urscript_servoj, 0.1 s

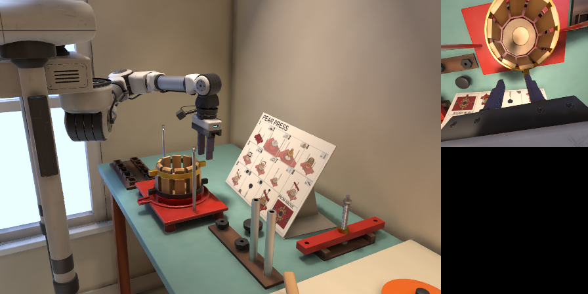R joints -65 96 80 131 78 96 111, 589 -5 940, -3 2 -100, -3 100 2, 43. Torso joints 608. Base. Camera 57 -1007 1349, 48 82 -32, 86 -50 2
servoj([-1.1286, 1.6697, 1.3886, 2.2829, 1.3534, 1.6698, 1.9367])
rq_move(156)
set_torso([0.608])
set_base([0.000, 0.000, 0.0000])

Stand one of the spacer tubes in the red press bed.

servoj([-0.9566, 1.7306, 1.3666, 2.2801, 1.2957, 1.6378, 1.6376])
rq_move(152)
